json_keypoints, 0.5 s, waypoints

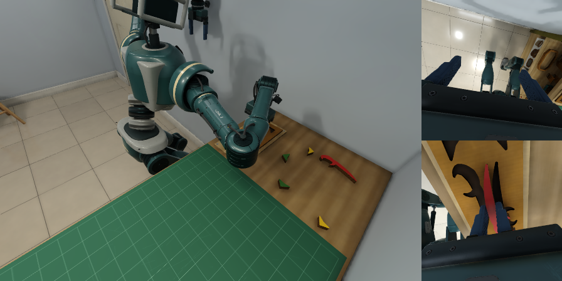R 224 -404 50, -5 0 -100, 2 -100 0, 16. L 394 185 270, 0 0 -100, 0 -100 0, 110. Base. Camera -340 -719 578, 50 52 -70, 74 -67 4
{"right": {"points": [230.1, -403.1, 169.7, 223.8, -385.6, 49.7, 224.4, -421.7, 49.9]}, "left": {"points": [393.6, 184.6, 389.7, 393.6, 119.5, 269.7, 393.6, 249.5, 269.6]}, "base": [0.0, 0.0, 0.000]}

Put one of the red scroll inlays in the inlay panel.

{"right": {"points": [227.6, -415.0, 169.9, 220.3, -399.4, 50.0, 220.5, -432.7, 50.2]}, "left": {"points": [393.6, 184.6, 389.6, 393.6, 119.6, 269.6, 393.6, 249.6, 269.6]}, "base": [-0.1, 0.2, 0.000]}
